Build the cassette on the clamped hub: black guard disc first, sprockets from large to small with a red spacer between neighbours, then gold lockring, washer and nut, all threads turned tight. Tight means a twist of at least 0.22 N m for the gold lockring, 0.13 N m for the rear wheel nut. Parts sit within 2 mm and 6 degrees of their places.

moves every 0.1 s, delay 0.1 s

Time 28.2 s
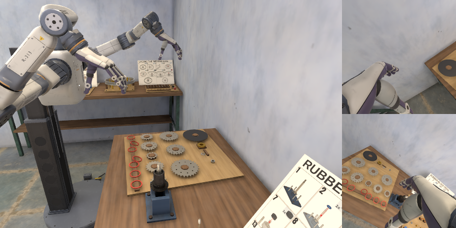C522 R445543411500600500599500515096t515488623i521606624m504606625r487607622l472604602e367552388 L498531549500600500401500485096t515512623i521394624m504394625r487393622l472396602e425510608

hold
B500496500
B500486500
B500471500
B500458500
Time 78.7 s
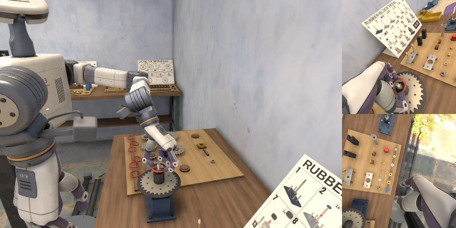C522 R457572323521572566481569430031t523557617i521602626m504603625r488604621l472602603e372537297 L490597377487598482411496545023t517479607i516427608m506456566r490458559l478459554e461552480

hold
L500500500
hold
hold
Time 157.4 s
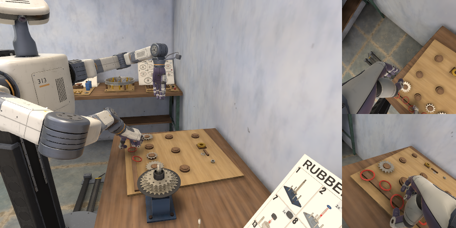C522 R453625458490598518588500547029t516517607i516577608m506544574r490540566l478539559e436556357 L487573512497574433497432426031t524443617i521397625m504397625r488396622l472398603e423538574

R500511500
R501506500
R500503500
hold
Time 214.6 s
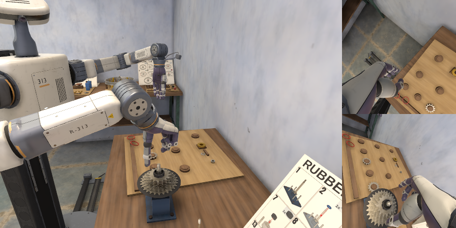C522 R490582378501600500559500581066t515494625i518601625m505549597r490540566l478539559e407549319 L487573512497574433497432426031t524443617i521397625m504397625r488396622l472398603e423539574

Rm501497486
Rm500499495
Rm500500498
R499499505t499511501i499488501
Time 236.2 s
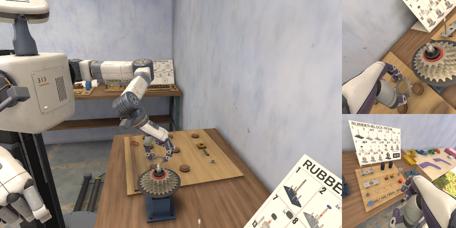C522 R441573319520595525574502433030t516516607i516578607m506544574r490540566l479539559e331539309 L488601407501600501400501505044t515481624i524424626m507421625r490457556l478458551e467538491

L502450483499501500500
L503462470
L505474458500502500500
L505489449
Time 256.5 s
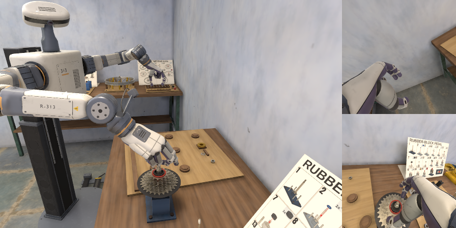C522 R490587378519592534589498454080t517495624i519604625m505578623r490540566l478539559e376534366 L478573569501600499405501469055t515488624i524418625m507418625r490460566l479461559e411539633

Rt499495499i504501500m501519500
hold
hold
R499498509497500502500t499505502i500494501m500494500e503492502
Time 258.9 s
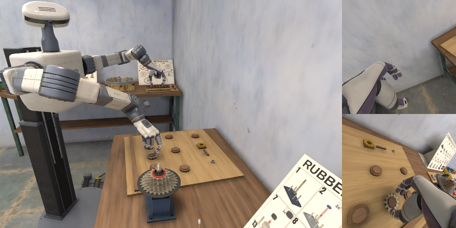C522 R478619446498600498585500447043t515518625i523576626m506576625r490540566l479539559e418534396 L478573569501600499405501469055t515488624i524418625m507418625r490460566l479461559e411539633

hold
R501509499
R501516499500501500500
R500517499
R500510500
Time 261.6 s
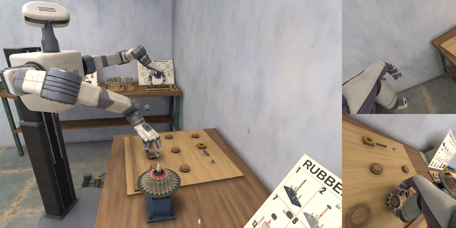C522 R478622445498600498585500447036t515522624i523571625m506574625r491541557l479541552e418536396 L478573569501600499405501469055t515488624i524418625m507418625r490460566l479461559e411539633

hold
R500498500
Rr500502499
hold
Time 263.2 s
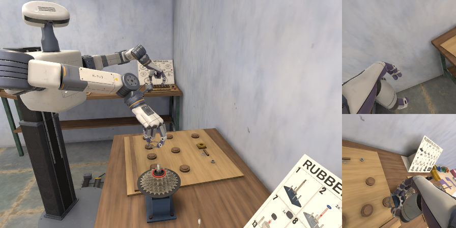C522 R484589411499600500582500443036t515522624i523571625m506574625r490543556l478542551e398522379 L478573569501600499405501469055t515488624i524418625m507418625r490460566l479461559e411539633

R511473449500502499500
R512483445501502499500
R512493445e490503493
R509508453500502499500
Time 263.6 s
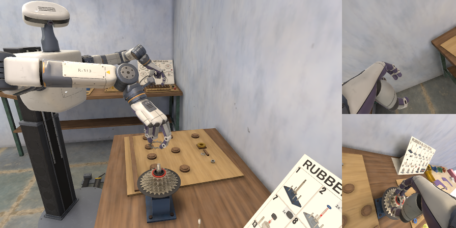C522 R488580390500600501581500442036t515522624i523571625m506574625r490543556l478542551e390521374 L478573569501600499405501469055t515488624i524418625m507418625r490460566l479461559e411539633

R507518464
R504526479500502499500
R502527490
R501522498
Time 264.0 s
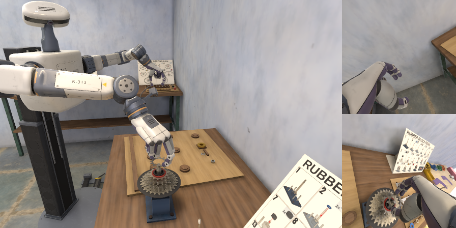C522 R490587377501600501580500440036t515522624i523571625m506574625r490543556l478542551e389525373 L478573569501600499405501469055t515488624i524418625m507418625r490460566l479461559e411539633

R500516500
R500509501
hold
hold
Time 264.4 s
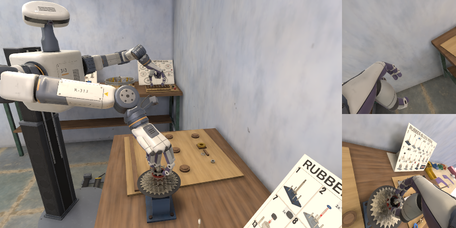C522 R490593377501600501580499440036t515522624i523571625m506574625r490543556l478542551e390528372 L478573569501600499405501469055t515488624i524418625m507418625r490460566l479461559e411539633

hold
R499502500
R499504500501501501500
R500505500
R501503500
R500502500
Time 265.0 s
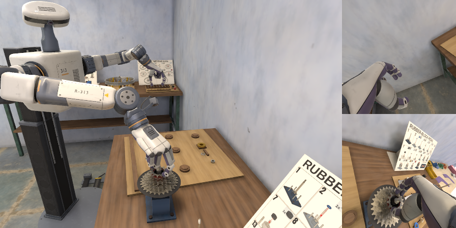C522 R490594377501600502579500439036t515522624i523571625m506574625r490543556l478542551e390528372 L478573569501600499405501469055t515488624i524418625m507418625r490460566l479461559e411539633

R499501500
hold
hold
hold
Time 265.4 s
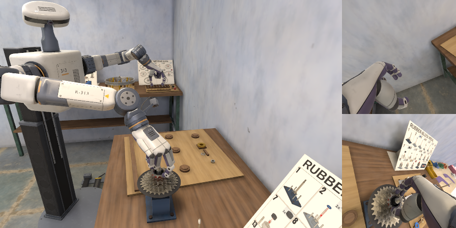C522 R490595377501600502579501439036t515522624i523571625m506574625r490543556l478542551e390529372 L478573569501600499405501469055t515488624i524418625m507418625r490460566l479461559e411539633

R500501500
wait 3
Rt501509498i500497499m500495499r500500501
Rt501503499i500501500m500498499r500499502l500500502
Rt501497500i500505500m500502500r500499505l501497505
Rt500494500i500506500m500503500r500498505l500498505
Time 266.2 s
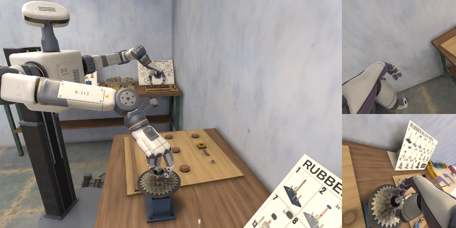C522 R490595377501600502579500439037t515522624i524572625m506575625r490543557l478541552e390529372 L478573569501600499405501469055t515488624i524418625m507418625r490460566l479461559e411539633

Rt500493500i500506500m500504500r500499504l500499503
Rt500496500l500500502
Rm500501500r500500502
Rr500500502l501500502
R500499500r500500502
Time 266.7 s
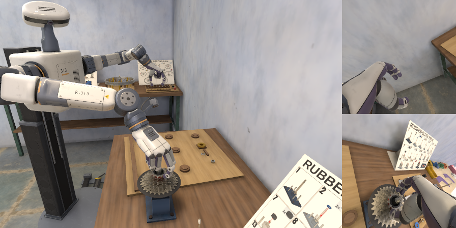C522 R490595377501600502579501439048t515516624i523578625m506578625r490541563l478539557e390529372 L478573569501600499405501469055t515488624i524418625m507418625r490460566l479461559e411539633

R500498500r500500502l500500502
R500495500
R500490500l500500501
R500483500r500499501e498490501
R500477500
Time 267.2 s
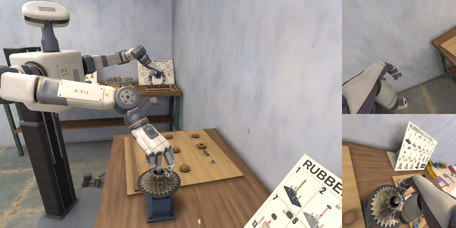C522 R490593377501600502579500439047t515516624i523578625m506578625r490541565l478539559e390528372 L478573569501600499405501469055t515488624i524418625m507418625r490460566l479461559e411539633

R500475500r500499501
R500476500
R501483500
hold
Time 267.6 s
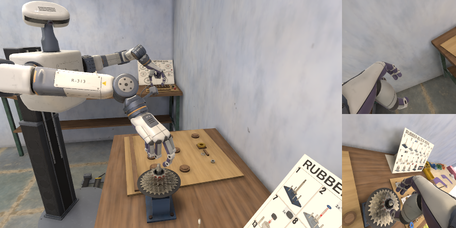C522 R490584377501600502579500439047t515516624i523578625m506578625r490540566l478539559e389524373 L478573569501600499405501469055t515488624i524418625m507418625r490460566l479461559e411539633

hold
R500500500
hold
B500499501
B502494510
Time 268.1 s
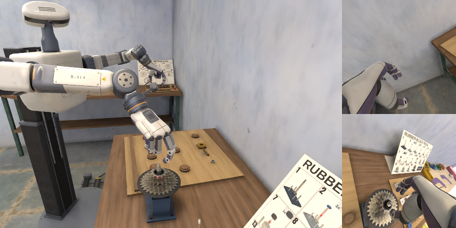C522 R490582377501600502579501439047t515516624i523578625m506578625r490540566l478539559e389524373 L478573569501600499405501469055t515488624i524418625m507418625r490460566l479461559e411539633

B506484526
B510474543
B512466556
B511461563
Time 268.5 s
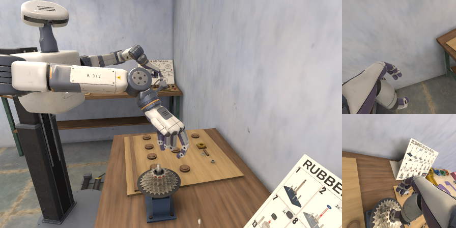C522 R502582383501600502585500447047t515516624i523578625m506578625r490540566l478539559e399524370 L473573573501600499408501460055t515488624i524418625m507418625r490460566l479461559e403539631

B510461563
B508464556
B504472544
B502483528
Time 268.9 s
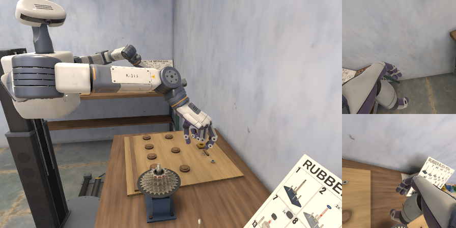C522 R523582395500600502593501462047t515516624i523578625m506578625r490540566l478539559e424524365 L460573577501600499417501445055t515488624i524418625m507418625r490460566l479461559e381539622

hold
hold
hold
hold
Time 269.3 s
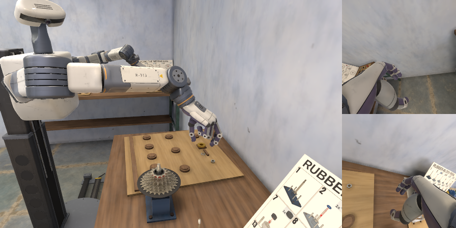C522 R526582399500600502594500465047t515516624i523578625m506578625r490540566l478539559e430524365 L457573579501600499418501442055t515488624i524418625m507418625r490460566l479461559e374539619

hold
hold
Rt500498501i500502501m500498500
Rt500492502i498510502m499485492
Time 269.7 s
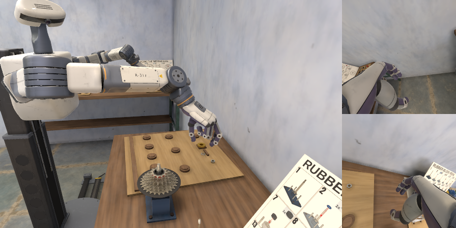C522 R526582398500600502594501465047t515516624i523578625m506578625r490540566l478539559e430524364 L457573578501600499418501442055t515488624i524418625m507418625r490460566l479461559e375539619

Rt500482501i495519501m499472476
Rt500477499i494520499m500469460
Rt500480497i494517497m500482461
Ri496510497m500492476
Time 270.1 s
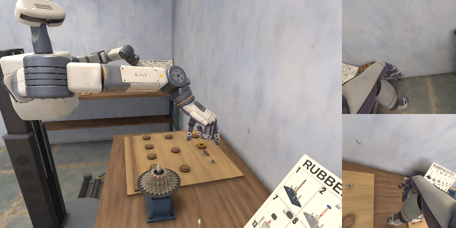C522 R526582399500600502594501465062t515496625i519598626m505547594r490540566l478539559e430524364 L457573578501600499418501442055t515488624i524418625m507418625r490460566l479461559e374539619

Ri497505498m501497491
Rm500499495
hold
hold
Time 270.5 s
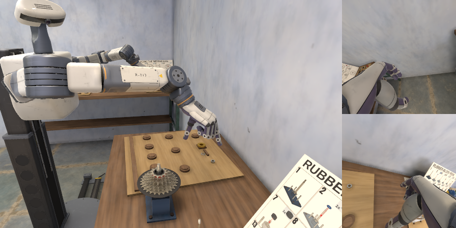C522 R526582399500600502594500465070t515488623i515603625m506543576r490540566l478539559e430524364 L457573578501600499418501442055t515488624i524418625m507418625r490460566l479461559e374539619

hold
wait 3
R501504508501496500500t500504501i500498501
R502508517503492500500t500516501i500488501
R504514528504490500500t500517499
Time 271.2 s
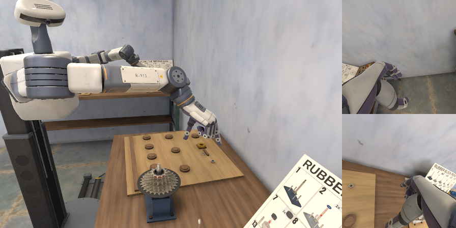C522 R526583401500600503595501469068t515490623i515602625m506543575r490540566l478539559e430524365 L457573578501600499418501442055t515488624i524418625m507418625r490460566l479461559e374539619

R506518536504490500500t500514496i500489497
R506522544503490500500t500510489i500491489e517507518
R507524549503489500500t501511484i501488482e518508521
R507524550504489500500t501508488i501490485e519510523
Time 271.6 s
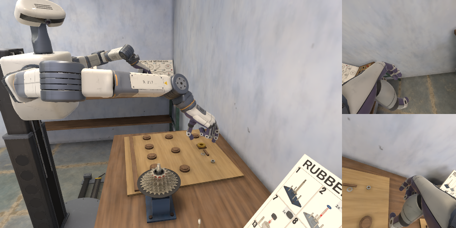C522 R528590416499600507598502482040t515509617i515584619m506543575r490540566l478539559e435527369 L457573578501600499418501442055t515488624i524418625m507418625r490460566l479461559e375539619

R507524550504490499500t499504497i500498499m500500499e520513525
R507525550504490499500t500503497i500498498e519512527
R507525550504490500500t499501500i500499499
R507525550504490500500t500503499i501495496m500500498r500500498l501500498
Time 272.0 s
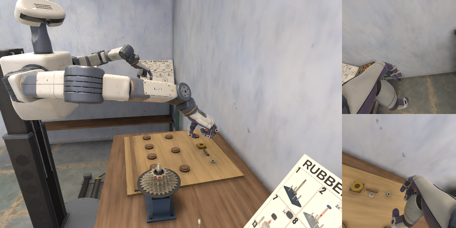C522 R532600436498599512600502497029t516516609i516578610m506543574r490540566l478539559e443531379 L457573578501600499418501442055t515488624i524418625m507418625r490460566l479461559e374539619

R507526549504490499500t500500498i500500498m501500500r499500500l501500500
R507528548504489499500t501502498i500499499r499500500
R507529546504490500500t501500498i500501499m500500501r500500501l500500501e513522534
R506529539504490500500i500501500
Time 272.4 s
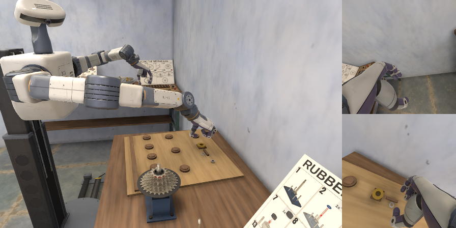C522 R535611455496598517599502512027t516518607i516576607m507543574r490540566l479539559e450540391 L457573578501600499418501442055t515488624i524418625m507418625r490460566l479461559e375539619

R504528532503491499500t500499500
R503524521502494499500
R502519514
R501511506
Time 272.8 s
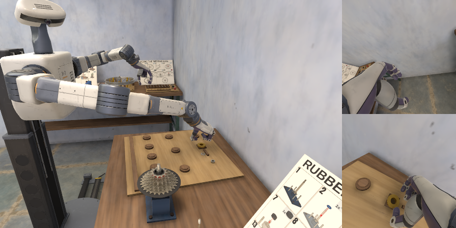C522 R537621467494598520598501522028t516517606i516577607m506543574r490540566l479539559e454548402 L457573578501600499418501442055t515488624i524418625m507418625r490460566l479461559e375539619

hold
hold
R500500500
hold
R500504500
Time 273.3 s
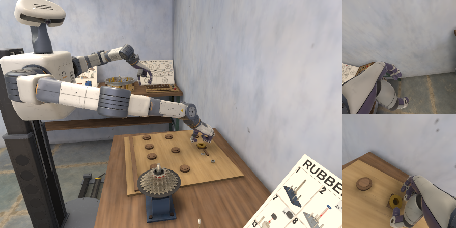C522 R537623468495598520598501522028t516517606i516577607m506543574r490540566l479539559e454550404 L457573578501600499418501442055t515488624i524418625m507418625r490460566l479461559e374539619

R500510501
R499514501500499499500
R499515501
R500512500
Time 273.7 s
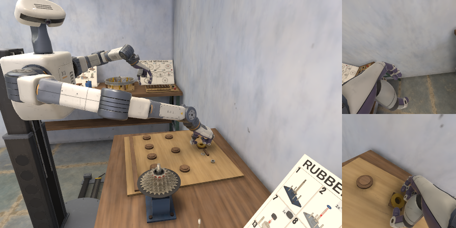C522 R537627469495598520597500523028t516517606i516577607m506543574r490540566l479539559e454553404 L457573578501600499418501442055t515488624i524418625m507418625r490460566l479461559e374539619

R500509500
R500505500
hold
hold
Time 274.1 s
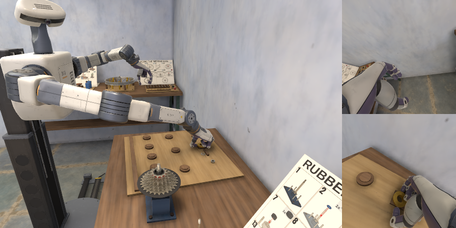C522 R537630469495598520597500523028t516517606i516577607m506543574r490540566l479539559e454555405 L457573578501600499418501442055t515488624i524418625m507418625r490460566l479461559e374539619

hold
Rt500505500i500495500
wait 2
Rt500499500i500499500
Rt500501499i500497499m500500499r500500499l500500499
Rt501504499i501495498m500500497r500500497l500500497
Rt501505499i501494498l501500497
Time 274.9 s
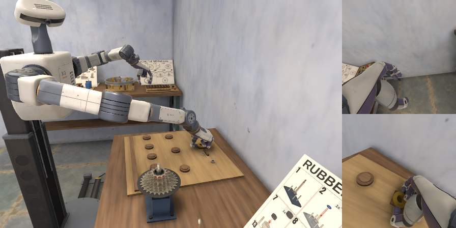C522 R537630469495598520597500523024t516520607i516573608m506543574r490540566l479539559e454555405 L457573578501600499418501442055t515488624i524418625m507418625r490460566l479461559e374539619

R500498500t500505499i501493498m500500497r500500497
R500496500t500506499m500500497r500500497l501501498
R500494500m500500497l500500498
R500490500m500500497r500500497l500500498e500490498
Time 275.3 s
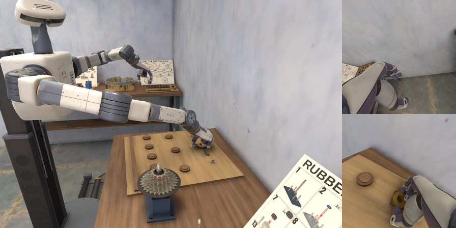C522 R537630469495598520597500523022t516521606i517572607m506544570r490540562l479540556e454555405 L457573578501600499418501442055t515488624i524418625m507418625r490460566l479461559e374539619

R500484500t501506498m500500497r500500497l500500498
R500484500t501504499i501496499m500500497l500501498
R499491500t500502499i500498500r500501498
R500497500m500501499
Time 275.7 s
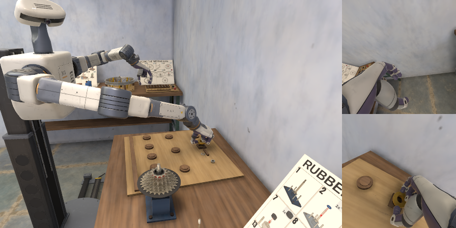C522 R537624469495598520597500523022t517521606i517572607m506544566r490540559l479540553e454551404 L457573578501600499418501442055t515488624i524418625m507418625r490460566l479461559e374539619

Ri500497499m500501500r499502500
Rm500500501l500500501
hold
hold
R495495490500494500500
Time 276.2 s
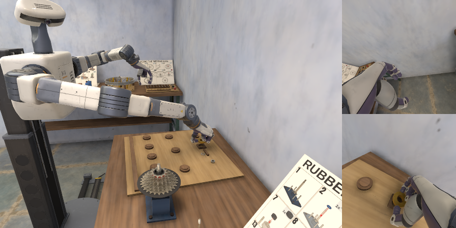C522 R537624469495598520597500523022t517521606i517573608m506544566r490542558l478541553e454551404 L457573578501600499418501442055t515488624i524418625m507418625r490460566l479461559e374539619

R490490480500488500500
R486483468501485500500r500500501
R482480462501485500500t500503500i501495499
R479477456501485500500t500504499m500501499r500500499l501500499
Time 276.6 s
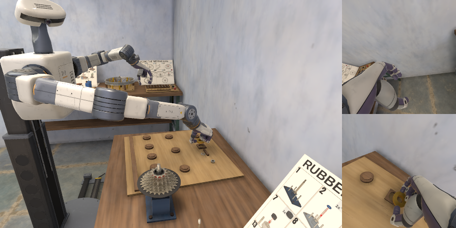C522 R533620462493598519594500535022t517521606i517573608m506544566r490542559l478541554e451550395 L457573578501600499418501442055t515488624i524418625m507418625r490460566l479461559e374539619

R477475454500485500500i501495498m500501498r500501498l500501498e479493454
R476473452500485500500t500505498i501495498e477492456
R476473451501485500500t500506499i501494498m500500498r500501498e475494459
R476474450501485501500l500500499
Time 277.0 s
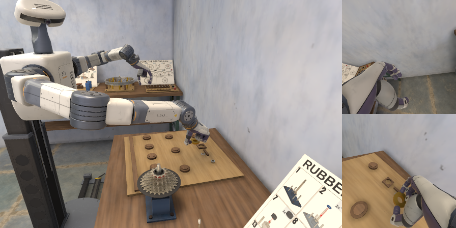C522 R524611444490598518585499553022t517521606i517571607m506545564r490542558l478541552e443548377 L457573578501600499418501442055t515488624i524418625m507418625r490460566l479461559e374539619

R476474450501485501500
R475474450500485501500
R476473451500484501500
R476473451500484501500
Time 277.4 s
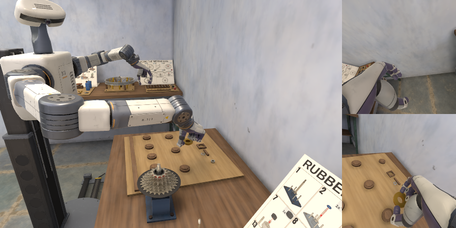C522 R514601425486598516572499569022t516521607i517571607m506545563r490543556l478541551e432546363 L457573578501600499418501442055t515488624i524418625m507418625r490460566l479461559e374539619

R476474450500485500500e479491480
R476476450500485500500
R475477450500485501500
R475482449500485501500
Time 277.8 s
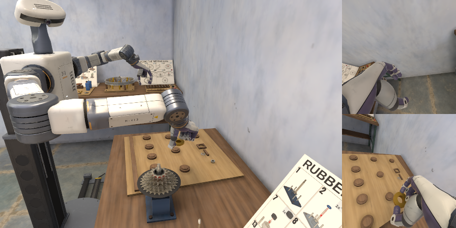C522 R504591405484598513556498583022t516521607i517571607m506545563r490543556l478541551e422544355 L457573578501600499418501442055t515488624i524418625m507418625r490460566l479461559e374539619

R475488448500485501500
R477496452501485501500
R480504460500485501500
R486513472500485501500
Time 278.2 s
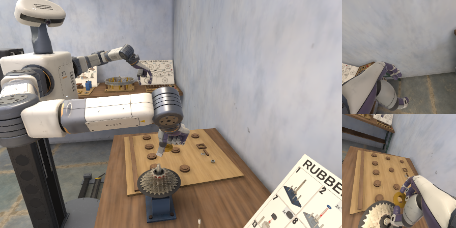C522 R493585386482598510538498592022t516521607i517571607m506545563r490543556l478541551e416543351 L457573578501600499418501442055t515488624i524418625m507418625r490460566l479461559e374539619

R492519483500486501500e507501504
R497520492500491501500e507502505
R500515498
R499510500
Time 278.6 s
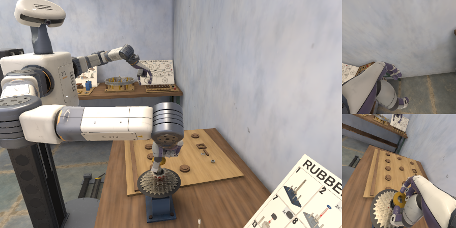C522 R489591378480598507521497598022t516521607i517571607m506545563r490543556l478541551e417544351 L457573578501600499418501442055t515488624i524418625m507418625r490460566l479461559e374539619

hold
hold
hold
R501501500498499499500
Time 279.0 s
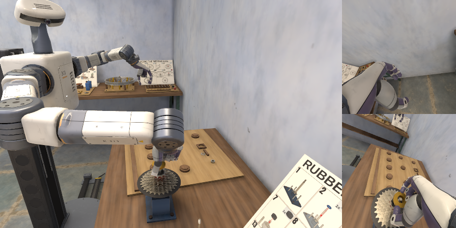C522 R489594378479598507521498598022t516521607i517571607m506545563r490543556l478541551e417545351 L457573578501600499418501442055t515488624i524418625m507418625r490460566l479461559e374539619

R500502500497499498500
R500503500
R500503500
R500503500
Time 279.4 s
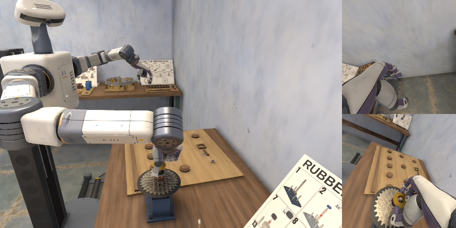C522 R489595377481598504520500598022t516521607i517571607m506545563r490543556l478541551e417545351 L457573578501600499418501442055t515488624i524418625m507418625r490460566l479461559e374539619

R500503501
R500504500
R500505500
R500506500
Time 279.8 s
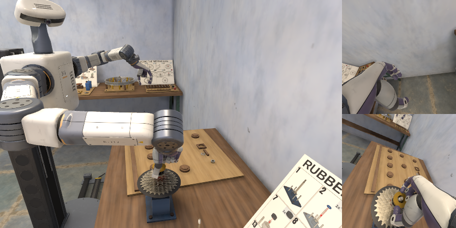C522 R489596377481598504520500598022t516521607i517571607m506545563r490543556l478541551e417546351 L457573578501600499418501442055t515488624i524418625m507418625r490460566l479461559e374539619

R500506500
R500504500
R500503500
hold
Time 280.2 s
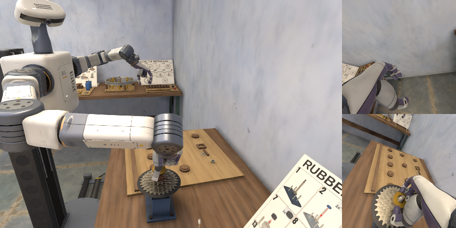C522 R489598377481598504520500598022t516521607i517571607m506545563r490543556l478541551e417546351 L457573578501600499418501442055t515488624i524418625m507418625r490460566l479461559e374539619

Rt501506498
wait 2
R500500500500508500500
R500500500500518500500
R500500500500534500500
